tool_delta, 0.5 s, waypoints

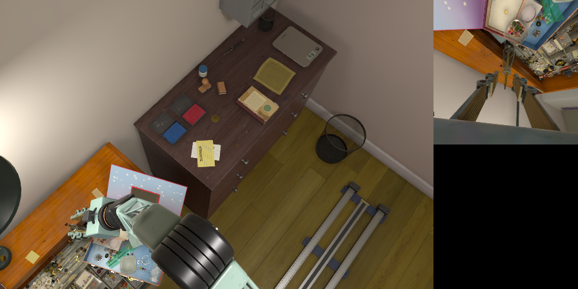R -427 1377 262, -66 75 2, -2 1 -100, 45. Base. Camera 1561, 5 92 39, 100 -6 0

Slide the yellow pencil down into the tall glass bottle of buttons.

R512500415 B500500500
